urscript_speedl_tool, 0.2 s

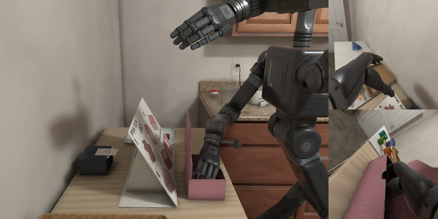R 147 510 761, -37 90 -24, -1 -26 -96, 47, tips 15 16 125, 21 78 125, 4 78 125, -12 73 122, -28 75 109. L 43 9 632, -78 61 15, 27 10 96, 96, tips 15 12 123, 21 -106 124, 4 -106 125, -13 -107 122, -28 -104 102. Base. Camera 540, 0 29 96, 100 0 0

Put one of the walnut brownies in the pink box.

speedl(in_tool([0.000, -0.001, 0.001, 0.01, 0.00, 0.00]), a=5) # right
rq_move(135) # right
set_thumb([-0.001, -0.029, 0.002]) # right
set_index([0.000, 0.013, 0.001]) # right
set_middle([0.000, 0.013, 0.002]) # right
set_ring([0.000, 0.000, 0.000]) # right
set_little([0.000, 0.000, 0.000]) # right
speedl(in_tool([0.000, 0.000, 0.000, 0.00, 0.00, 0.00]), a=5) # left
rq_move(0) # left
set_thumb([0.000, 0.000, 0.000]) # left
set_index([0.000, 0.000, 0.000]) # left
set_middle([0.000, 0.000, 0.000]) # left
set_ring([0.000, 0.000, 0.000]) # left
set_little([0.000, 0.000, 0.000]) # left
set_base([0.000, 0.000, 0.00])
